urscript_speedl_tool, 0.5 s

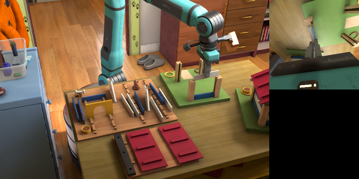R 295 691 1134, 7 100 2, -24 -1 97, 5. Camera 839, 0 56 83, 100 1 0

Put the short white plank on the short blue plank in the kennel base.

speedl(in_tool([0.005, 0.001, 0.023, 0.01, 0.10, 0.00]), a=5)
rq_move(255)
